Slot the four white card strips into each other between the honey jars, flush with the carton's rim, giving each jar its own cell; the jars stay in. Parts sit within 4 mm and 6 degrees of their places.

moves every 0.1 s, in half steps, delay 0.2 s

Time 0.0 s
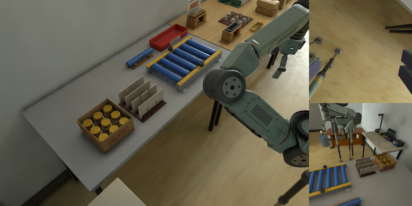C548 R607645427489599511516490598120e545617372

hold
R500494500
R500482500e500482500
R500470500e498468500
R500472500e498468500
R500484500e500482500
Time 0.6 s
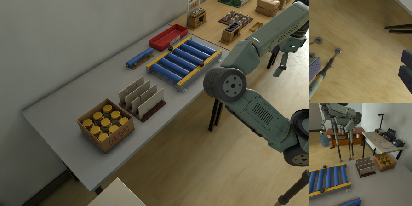C548 R607642427489599512516490598120e545615372

hold
hold
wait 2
R490508500500496502500
R477518503501492504500
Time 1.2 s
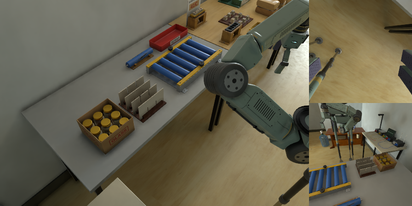C548 R607639427489599511516490598120e545611372

R455532503501486508500
R435544500500480510500
R419554500502474514500
R406558496502472516500e477526454
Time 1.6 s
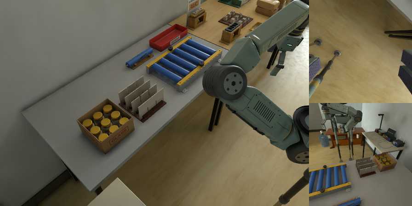C548 R602643428485598511510490599120e543612369

R398556490501472518500e477528452
R395552486501472520500e480524446
R396544480501474520500e486520445
R396540476501476520500
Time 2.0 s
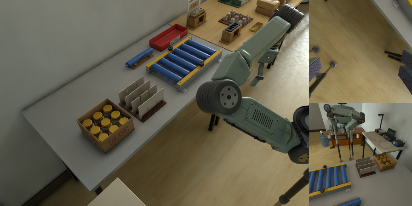C548 R582655427472596508491489599120e538617359

R393538471501476518500
R392532467501478518500
R393524461501482518500
R397518456502484516500e500528433
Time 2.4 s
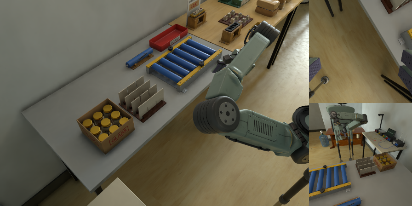C548 R559664422458591501474486595120e536622346

R399510448500484516500e504526434
R398502442496484514500
R401496436492484513500
R403498431490484513500
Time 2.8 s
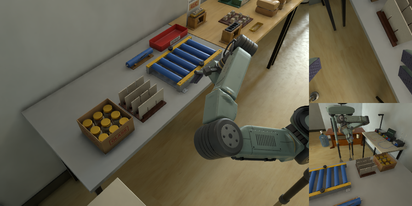C548 R536669412448585495463482591120e536628331

R410498428488482512500
R413498424486480512500
R413496420482478511500
R416496416480478509500
